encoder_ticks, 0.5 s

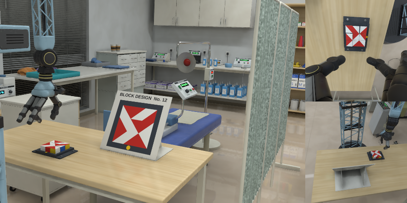R joints -8 59 -2 120 -139 -3 -20, 552 63 153, -2 1 -100, -97 24 2, 59, tips 0 -42 167, 30 124 157, 0 40 169, -30 124 157. Torso joints 769. Camera -815 -766 559, 95 23 -20, 24 -97 3
1951,2719,2029,3413,466,2014,1826,59,0,-42,167,30,124,157,0,40,169,-30,124,157,769

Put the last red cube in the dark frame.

done
